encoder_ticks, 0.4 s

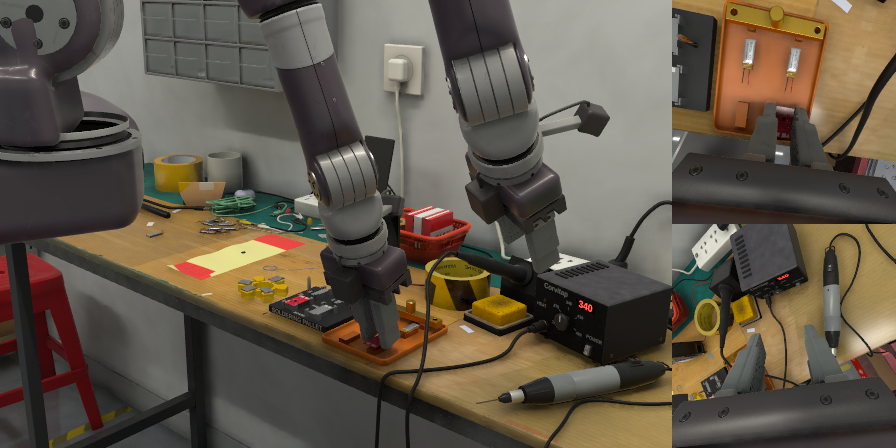R joints 20 38 19 105 103 26 66, 518 -260 176, 50 26 -82, -1 -95 -31, 44. L joints -47 71 3 87 -55 21 -61, 426 -106 30, 30 12 -95, 35 -94 -1, 19. Torso joints 750. Base. Camera -43 -890 451, 44 85 -30, 89 -46 0
2280,2476,2264,3242,3224,2340,2796,44,1514,2859,2076,3032,1420,2288,1358,19,750,0,0,2048

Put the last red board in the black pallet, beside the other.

2279,2477,2263,3242,3223,2339,2797,44,1537,2799,2078,3084,1518,2280,1403,17,750,0,0,2048
